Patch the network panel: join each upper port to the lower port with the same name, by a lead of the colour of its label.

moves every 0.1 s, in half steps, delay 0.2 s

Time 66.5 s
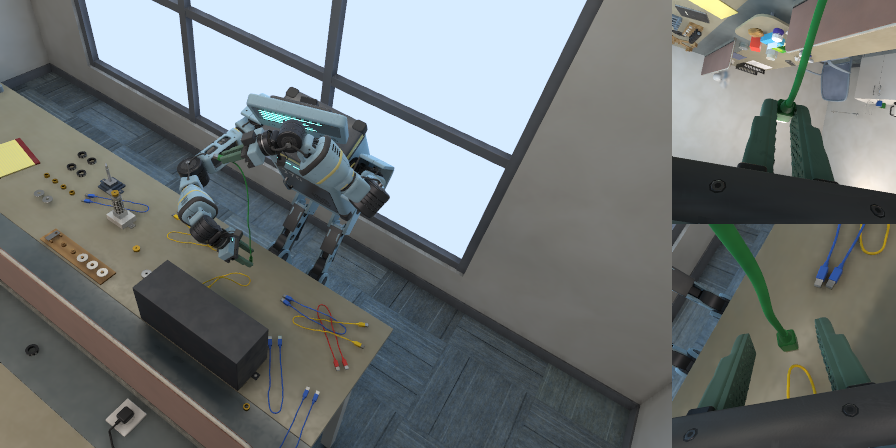C547 R469853531570571507506504400050e409822601 L449738529414550507492500400013e557758520

R500500500500500500460
R500500500500500500473
hold
hold
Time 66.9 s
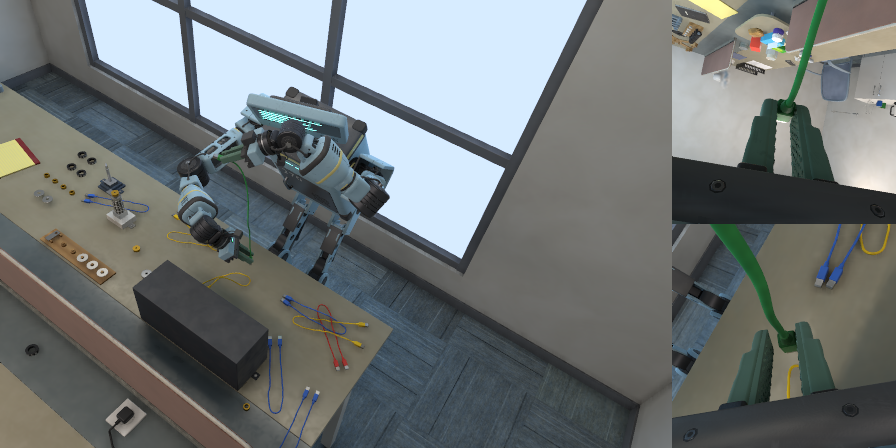C547 R469853531570571507506504400013e409822601 L449738529414550507492500400013e557758520

R499496499499498501500 L503502497
R496484499499494510500 L515516487501494499500
R494470500497490519500 L530530476500488497500
R496456499497486524500 L545544465498484496500
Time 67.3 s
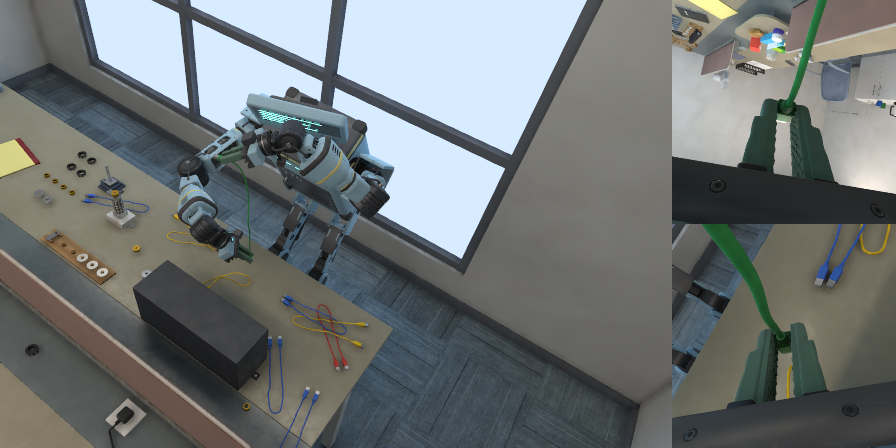C547 R468851531568573508508504400013e409820600 L450740527414551506494500400013e558759519

R493448499497482527500 L554552458500482494500
R490440496494482530500 L560558452501482496500e572524486
R489436498494482530500 L563564449501480496500
R489434498492482530500e523426483 L564564450500480494500
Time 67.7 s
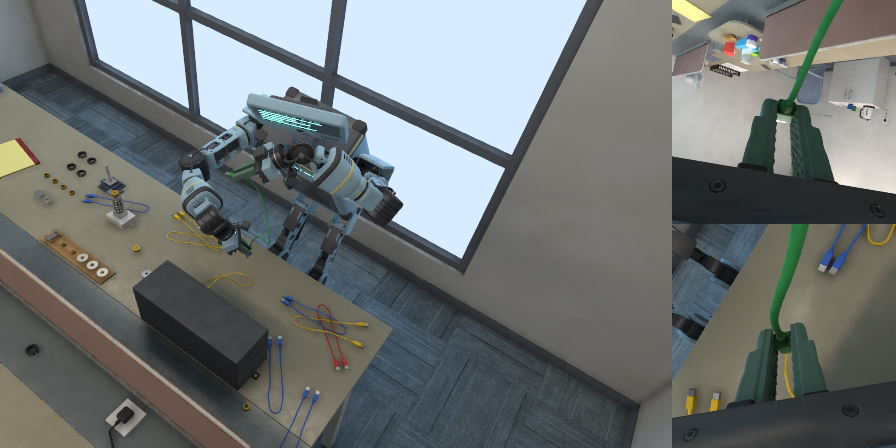C547 R467840531551585512519503402013e413808595 L461751518415553494507500400013e572764516

R488434495492482530500e526426489 L564564450501480493500
R485432492490482529500 L564562450503480494500
R485432489490480529500 L565564449501480496500
R479438484489480530500 L565566449500478494500
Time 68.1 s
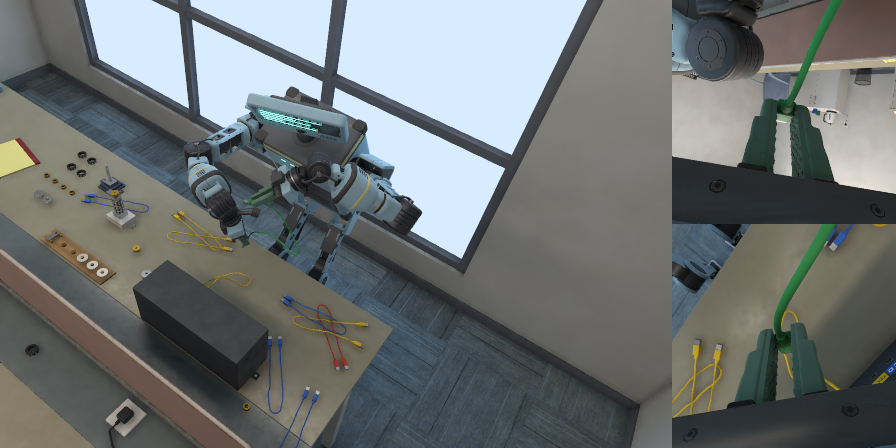C547 R464825530528595512532502405013e419792592 L475765507419556482522500403013e587771515

R475450477487482529500 L564564450501478493500
R473494476486482528500 L561566450503480494500
R473542479486482528500 L560568452501480496500e555532514
R479566481484480526500 L554576455501480496500
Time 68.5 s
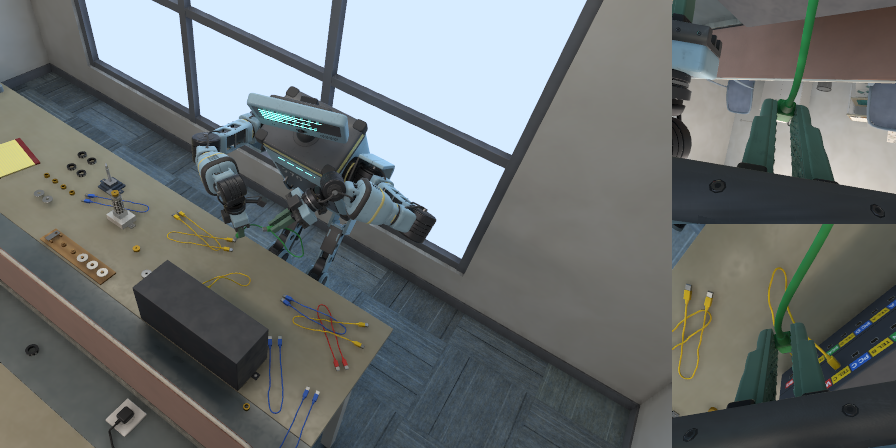C547 R459817526505600505545502411013e425783591 L490780496425559469538500407013e600780516

R485568487483480525500e482514508 L546582464504480496500
R490566491483482525500 L533590473504480496500
R491566492483482525500 L520594481503480494500e519526503
R491566492481482524500 L505598491501478496500e503518497
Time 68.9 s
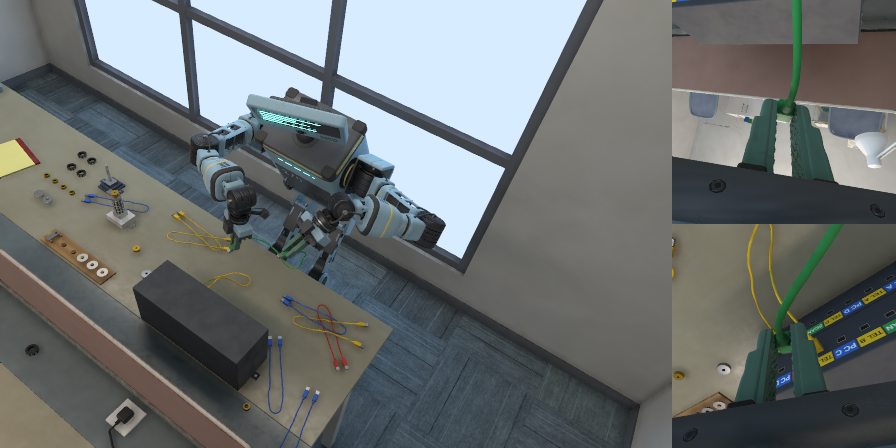C547 R456832522485599492557502418013e422787591 L500798487433562460552500414013e609789518

R490568491480482522500 L492600500501478496500e491518489
R488566484478480521500 L481600509504480496500e474516482
R486562479478480521500 L477596514504480496500e462516476
R480554468478482521500 L475594515504480496500e453518474
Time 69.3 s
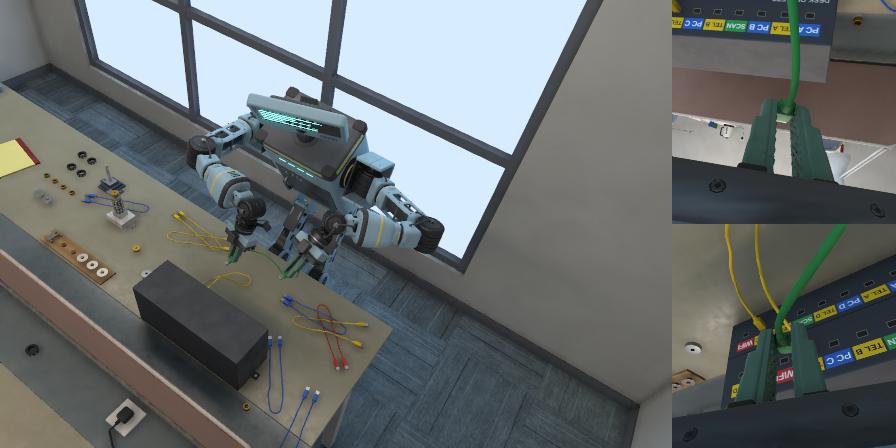C547 R453846520470592474568501426013e419791592 L499820487442565451565500424013e607792516

R474544457477482520500 L474594517504480496500e445520472
R469536453477482520500e497514500 L475588515503480497500e442524475
R468534452477484517500e494528500 L477580514503482497500e444526479
R478546464478486515500e494540500 L482568511504484498500e451524483
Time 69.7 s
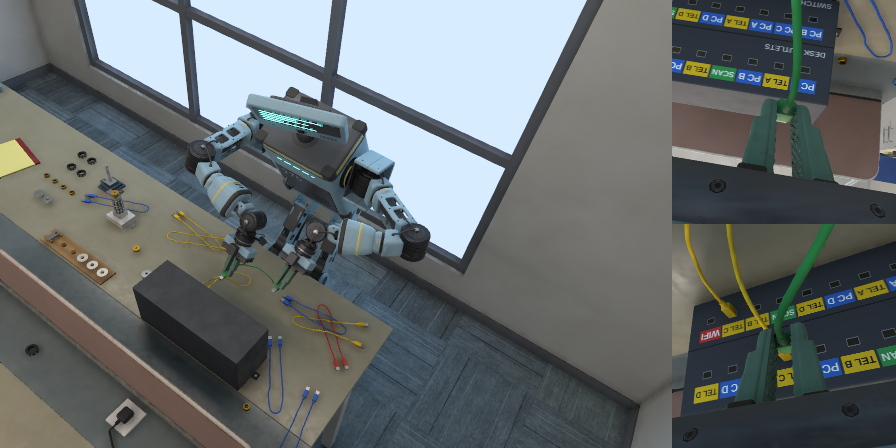C547 R448857511461580454577501436013e418795592 L493840490452568444576500435013e595797510

R488558481481488512500e497540500 L488550508503486500500e461518486
R494566495489492506500e497540500 L495528506501490499500
R493566502e500540500
R489562509e497536503 L500500500
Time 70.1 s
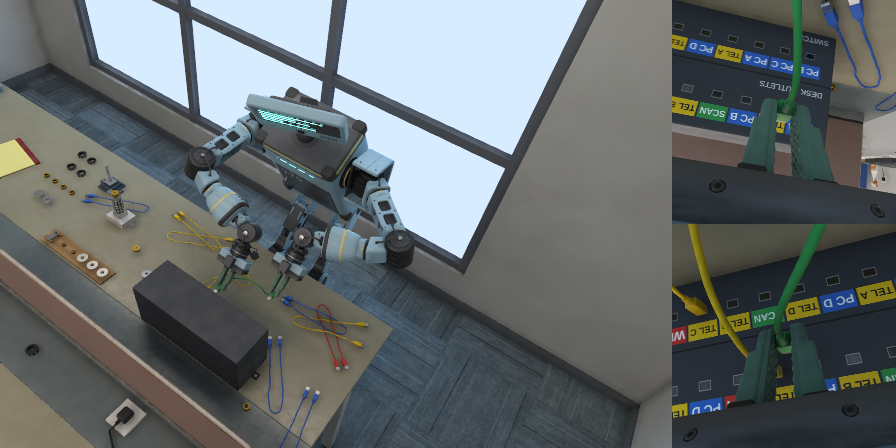C547 R444869506459570441582500443013e418804592 L490852492459569441582500443013e587801507

R485554513e496530504
R482542514
R483528509
R492514506
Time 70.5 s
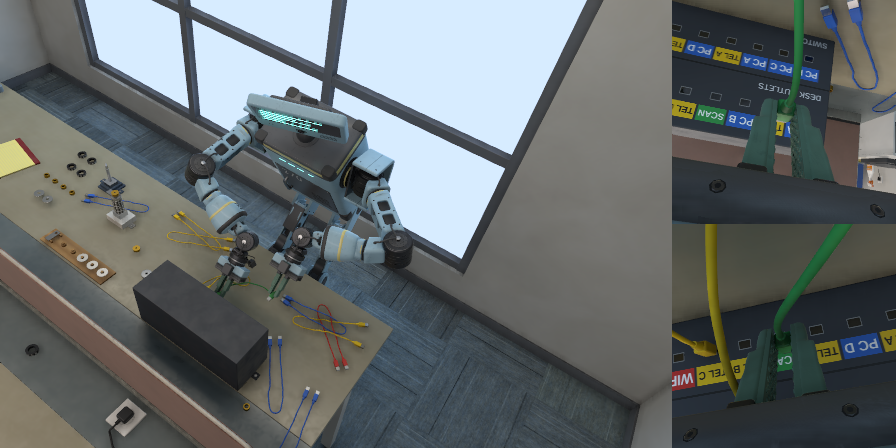C547 R441881508459569441582500443013e416811593 L490852492459569441582500443013e586801507

hold
R500500500
hold
hold
R495504493503500500500
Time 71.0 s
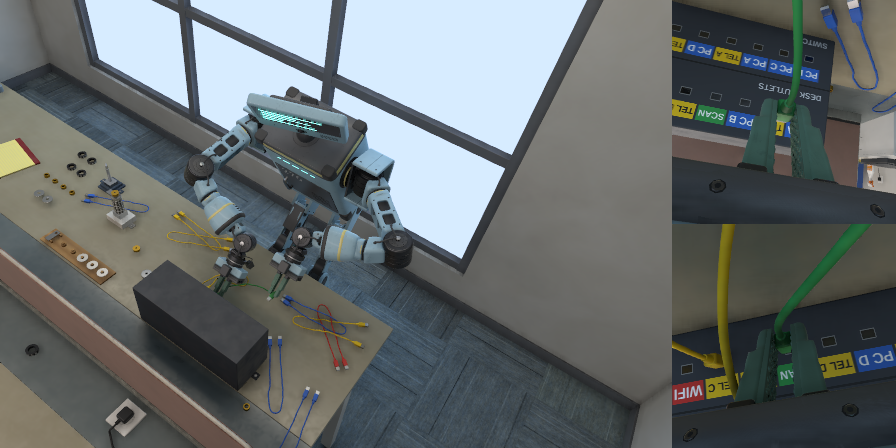C547 R440883508459569441582500443013e416812594 L490852492459569441582500443013e586801507

R491508486504500498500
R489506482503500497500
R486502482
R488500484
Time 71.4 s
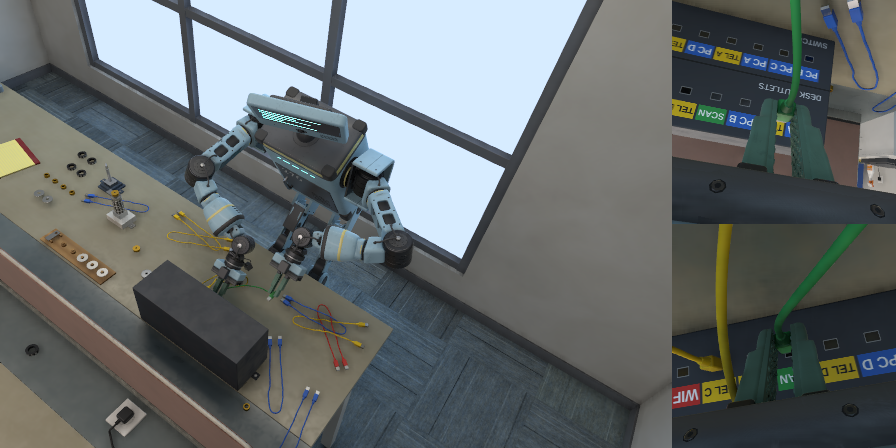C547 R438884506460571442582500443013e417813593 L490852492459569441582500443013e586801507

R489500485
R491500483
R488500484
R486504482499500501500
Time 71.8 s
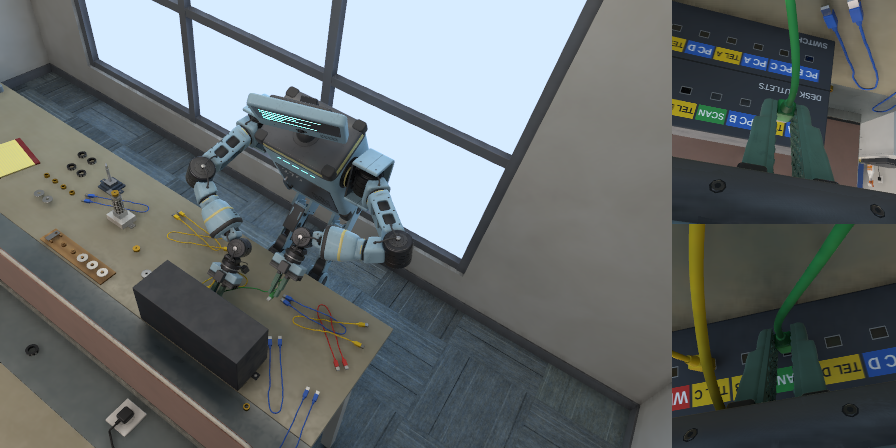C547 R436884502460571442582500443013e418814593 L490852492459569441582500443013e586801507

R483506477e512502489
R480508474496500504500
R480510474494500503500
R482508475501500499500
